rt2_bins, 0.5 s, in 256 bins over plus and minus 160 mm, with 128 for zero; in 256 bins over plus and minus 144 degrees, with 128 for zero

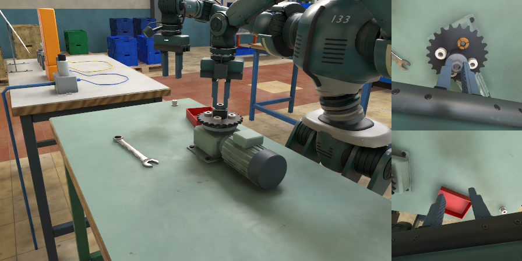R 439 -294 192, 0 0 -100, 42 -91 0, 44. L 399 -69 147, 1 0 -100, -78 63 -1, 18. Base. Camera 885 651 405, -46 -81 -37, -87 49 1

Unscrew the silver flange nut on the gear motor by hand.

0 128 128 128 128 128 128 154 128 128 128 128 128 141 178 128 128 128
